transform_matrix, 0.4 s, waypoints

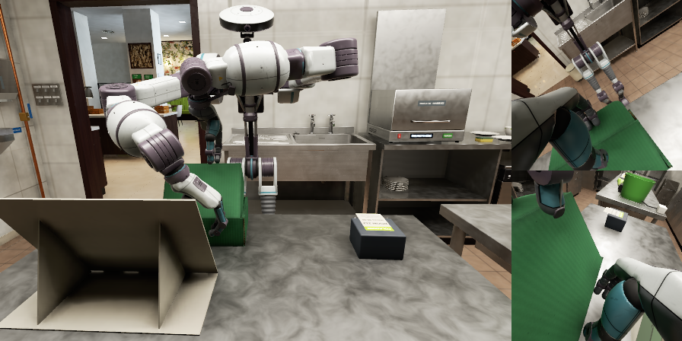R 701 -92 87, -26 -24 -94, 3 97 -25, 60, tips 22 18 153, 30 98 155, 5 98 155. L 578 -73 254, 21 1 -98, 98 3 21, 49, tips 21 -23 153, 30 -92 155, 6 -92 154. Base. Camera 1434 117 453, -96 -6 -27, -6 100 -1
right matrix: -0.966 0.029 -0.259 0.701 0.093 0.967 -0.236 -0.092 0.243 -0.252 -0.937 0.087; gripper: 0.060; thumb: 0.022 0.018 0.153; index: 0.030 0.098 0.155; middle: 0.005 0.098 0.155
left matrix: -0.033 0.976 0.214 0.578 0.999 0.031 0.009 -0.073 0.002 0.214 -0.977 0.254; gripper: 0.049; thumb: 0.021 -0.023 0.153; index: 0.030 -0.092 0.155; middle: 0.006 -0.092 0.154
base: 0.000 0.000 0.000

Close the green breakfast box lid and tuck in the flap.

right matrix: -0.965 0.029 -0.259 0.701 0.093 0.967 -0.237 -0.092 0.244 -0.252 -0.936 0.087; thumb: 0.022 0.017 0.153; index: 0.029 0.098 0.155
left matrix: -0.031 0.957 0.287 0.554 1.000 0.030 0.009 -0.074 0.000 0.287 -0.958 0.192; gripper: 0.048; index: 0.029 -0.092 0.154; middle: 0.006 -0.092 0.155
